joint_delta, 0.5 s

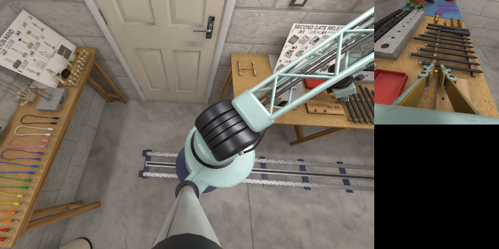R joints 106 62 102 -138 36 -14, -374 -911 854, -56 -51 -65, -67 74 0, 19. Torso joints 224. Base. Head -45 69. Camera 20 170 1627, 26 -26 -93, -71 -71 0

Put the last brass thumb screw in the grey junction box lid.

R501500502491500504489 B500500500
